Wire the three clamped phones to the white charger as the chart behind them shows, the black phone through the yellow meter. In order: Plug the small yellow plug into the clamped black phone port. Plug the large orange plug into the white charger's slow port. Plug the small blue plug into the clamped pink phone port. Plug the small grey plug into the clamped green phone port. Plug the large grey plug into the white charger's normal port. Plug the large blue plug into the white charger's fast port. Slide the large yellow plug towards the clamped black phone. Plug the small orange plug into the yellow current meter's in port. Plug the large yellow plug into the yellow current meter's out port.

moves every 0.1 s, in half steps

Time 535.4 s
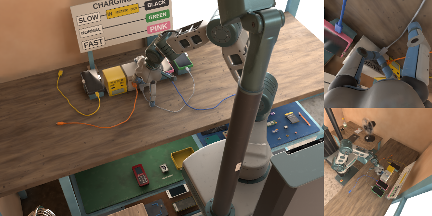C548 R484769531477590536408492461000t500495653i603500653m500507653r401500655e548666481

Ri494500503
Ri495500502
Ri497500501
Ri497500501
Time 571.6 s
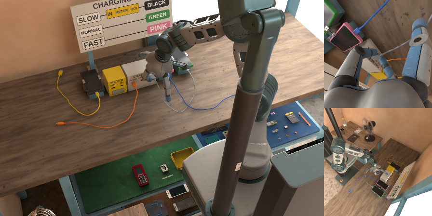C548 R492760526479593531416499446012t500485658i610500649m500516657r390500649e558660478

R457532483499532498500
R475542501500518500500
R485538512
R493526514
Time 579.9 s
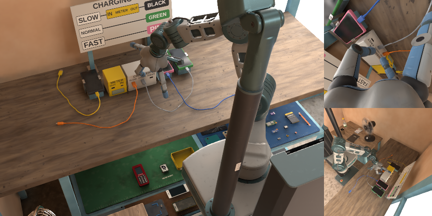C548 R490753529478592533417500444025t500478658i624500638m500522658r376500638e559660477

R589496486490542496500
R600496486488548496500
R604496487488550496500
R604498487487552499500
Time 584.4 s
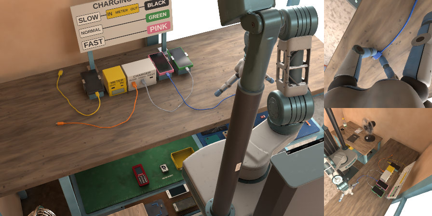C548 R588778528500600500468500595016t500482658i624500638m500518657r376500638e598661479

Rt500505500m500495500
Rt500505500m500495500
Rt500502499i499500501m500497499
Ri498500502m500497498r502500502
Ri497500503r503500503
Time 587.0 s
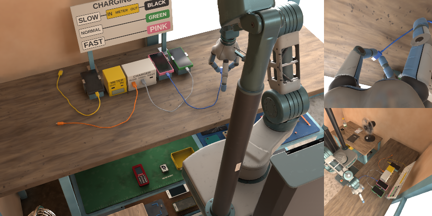C548 R564765547500599511400500501011t500485658i612500647m500516657r389500648e588663483

R444478510509452501500
R441476502508452503500
R436478495508452503500
R433478488509450505500
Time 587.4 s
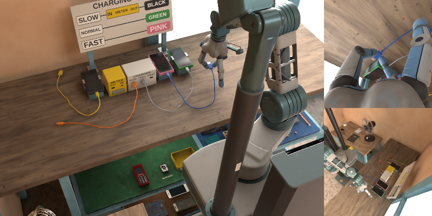C548 R551760548494599516406499466011t500485658i611500648m500516657r389500648e586662482

R429478485509450505500
R427478484509450505500
R425480485509452507500
R418484483510454509500
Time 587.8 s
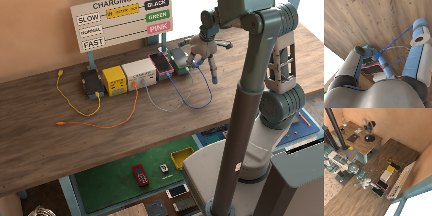C548 R536756545484597518424499435011t500485658i611500648m500516657r389500648e584661480

R415486482508458510500
R412488483508462510500
R412490483509466512500
R414492483507468512500
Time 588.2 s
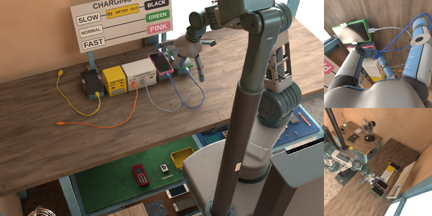C548 R517753541472594518445500416011t500485658i611500648m500516657r389500648e579661481

R415494486507470512500
R419504498506478509500
R429512506502486506500e464522527
R447514512
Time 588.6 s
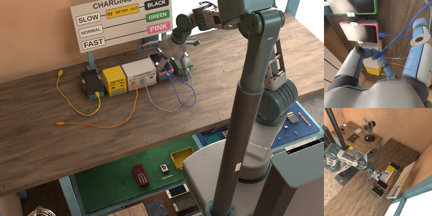C548 R500754540464592516460500408011t500485658i611500648m500516657r389500648e572664485

R467512513501498502500
R482506509
hold
R501500502
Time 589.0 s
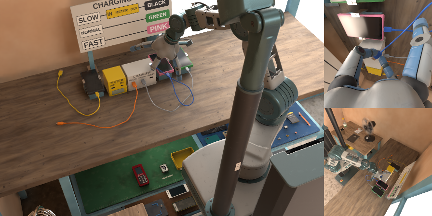C548 R495755541464592515461500408011t500485658i611500648m500516657r389500648e568666488

R500500500
hold
hold
hold
R502502499
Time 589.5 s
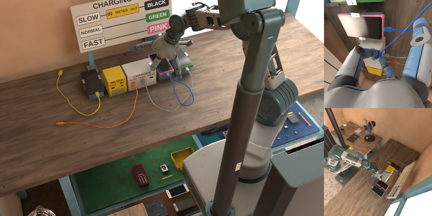C548 R495755541463592516461500408011t500485658i611500648m500516657r389500648e568666488

R502506499
R502508499
R500508500
R500508500i501500500r499500499
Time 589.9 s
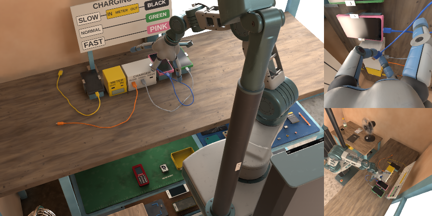C548 R496757541463592516461500408011t500485658i611500648m500516657r389500648e568666488

R500508500
R502508499m500496498
R502508499
R502510499
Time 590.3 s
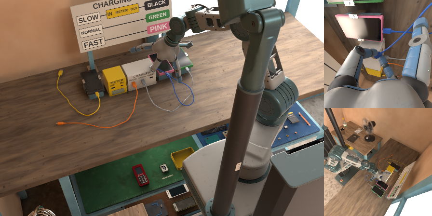C548 R496758541463592516461500408012t500485657i613500647m500516658r388500647e568666488

R502510499
hold
R502508499
hold
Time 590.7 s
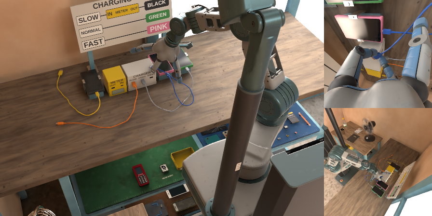C548 R496758541463592516461500408012t500485657i613500647m500516657r388500647e568666488

hold
hold
R502506499
R502508499
hold
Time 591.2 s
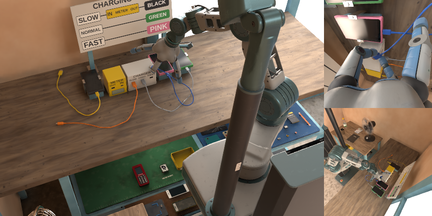C548 R496759541463592516461500408012t500485657i613500647m500516657r388500647e568667488

hold
hold
R512496491500506500500m500494497
R521488483498514501500t500504498i499500501r501500501
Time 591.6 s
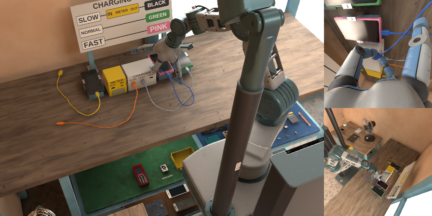C548 R497759540464592517458500409012t500485658i613500647m500516657r388500647e568666488

R533486474498528501500i498500501r502500501
R535492469497540499500i499500501r502500502
R518502465497546499500
R498508468497548499500
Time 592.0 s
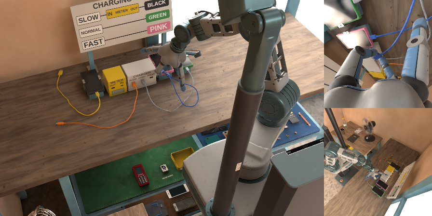C548 R503757534469592525434498425012t500485657i612500648m500516657r389500649e572662480

R482514471497548497500i502500498
R476514471497548497500i504500497r499500499
R474516472497546499500
R473520476497544499500i499500501
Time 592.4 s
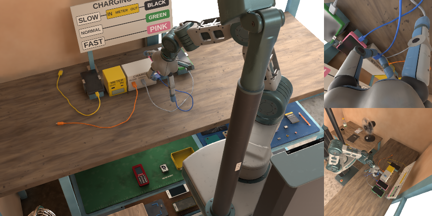C548 R498761529479593531413497451012t500485657i615500646m500516657r389500648e565662477

R477532490497534499500i499500500r501500501
R483544505500520500500i501500499r502500501
R491540514500508500500
R493526514r500500499
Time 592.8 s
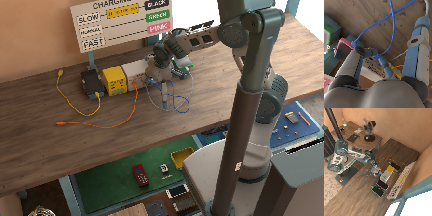C548 R495768530484593533407497463012t500485657i615500646m500516657r391500649e557665479

R495512509r501500500
hold
hold
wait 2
R501498504
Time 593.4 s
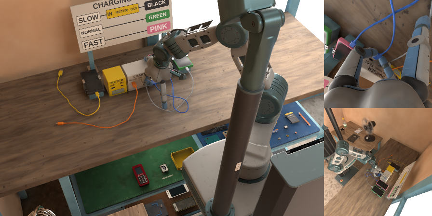C548 R494769530484593533407497463012t500485657i616500645m500516657r391500649e555666480

R502496506501500497500
R501496508
R497498508
hold
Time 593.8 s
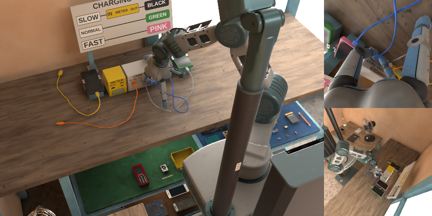C548 R494769532485593533407498463012t500485657i616500645m500516657r391500649e555666481

R497502503
R497502503
R497502503
R497502503
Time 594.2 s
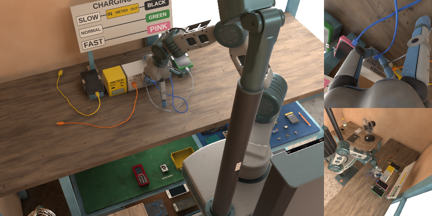C548 R494769532485593533407498463012t500485657i616500645m500516657r391500649e554667481

hold
hold
R499500503
hold
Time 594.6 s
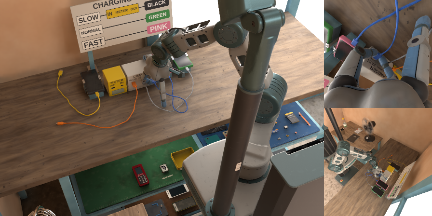C548 R494769533485593533407498463012t500485657i616500645m500516657r391500649e554667482

hold
hold
R501504502508500503500t500509495m500485492r498500499
R503506501513500506500t500517490m500473484r500500501
Rt500524484i498500502m500463474r503500502
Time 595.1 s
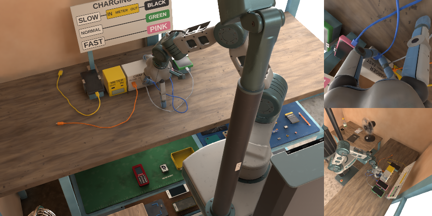C548 R494770533483591537407498462010t500486657i616500645m500516657r390500649e554667480

R501500502i496500503r507500504
Rt500523485i495500504
Ri495500504m500464474r507500504
Rt500522486i495500504r506500503
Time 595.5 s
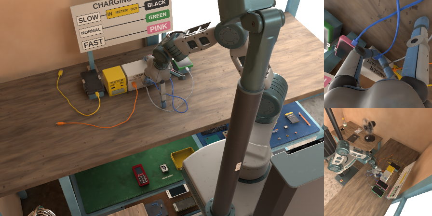C548 R494770533483591538407498462009t500487656i614500647m500515657r397500653e554667480

R499502503
hold
hold
R500502504
Rr505500502
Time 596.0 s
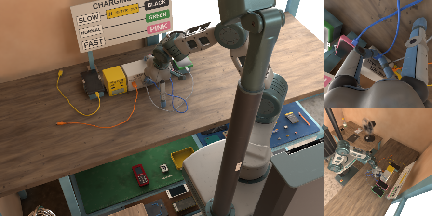C548 R494770533483591538407498462009t500487656i612500648m500515657r398500653e554667480

R498502507
hold
R499502509
R497502510
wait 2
R497504510
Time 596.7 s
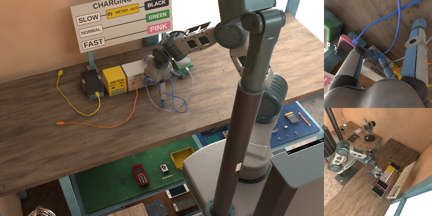C548 R494769533483591538407498462009t500487656i611500649m500515657r399500654e554667481

R498504512
R497504514
R497504519
R495504521
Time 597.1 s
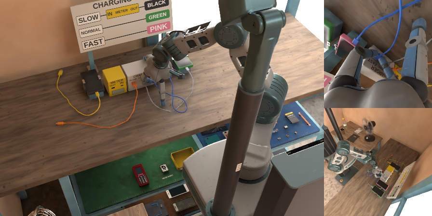C548 R493769534483591538407498462009t500487656i611500649m500515657r400500654e554667481

R494504522
R494504524
R495504519
R495504521
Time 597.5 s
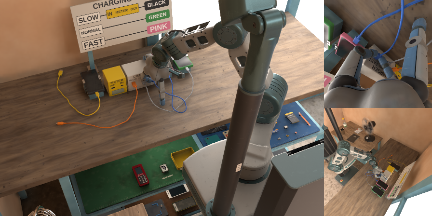C548 R493769535483591538408498462009t500487656i611500649m500515657r400500654e553667482

hold
hold
R498502507
R501500497t500517490i499500500m500471482r502500501
R500500496t500506497m500490495r501500500
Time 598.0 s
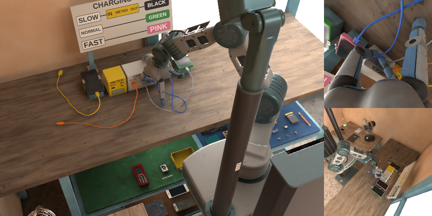C548 R493769535482591538407498462010t500487656i611500649m500516657r400500654e554667481

Rt500499500m500501500r501500500
R499500498t500498500m500502500r500500501
Ri501500500r500500501
hold
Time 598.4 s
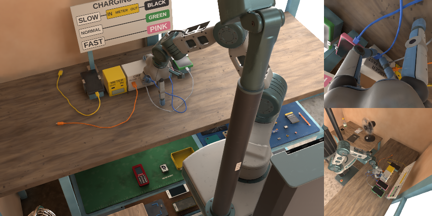C548 R493769535483591538407498463015t500484656i611500649m500518658r399500654e554667481

Rt500499499i502500498m500500499r498500498
Ri503500498
R499490498r497500498
R502470493r499500499
R499446486t500499500m500501500
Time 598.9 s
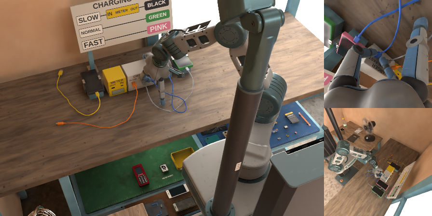C548 R493767534483591538407498463016t500483656i613500647m500518657r397500652e555666480

R494426474500498500500t500498501i503500497m500502500r493500496
R475434458496496501500t500497502i507500495r487500493
R452468439491494504500r488500493e496496484
R434498425487494505500t500498501i506500495m500501501r488500491e478506487
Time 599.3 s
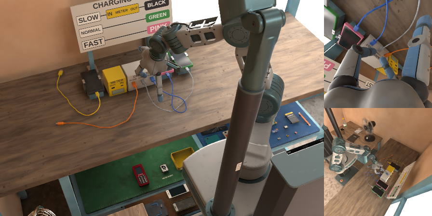C548 R488755525480591535408496460020t500481657i618500643m500520657r386500646e558662476

R428508421487492505500i505500495r491500493e468510491
R432508420486492503500i504500496r493500494e467506492
R430508420486490503500r496500496e460512492
R428508421482492498500r498500498
